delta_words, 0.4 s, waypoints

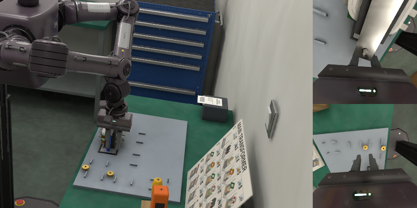R -52 827 1271, 0 100 0, -99 0 11, 24. L -75 953 1585, 0 100 0, -98 0 -18, 31. Base. Camera 975, 5 46 89, 99 -12 0

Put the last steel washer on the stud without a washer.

R right 0 L down 1 near 1 close 21 B500500500
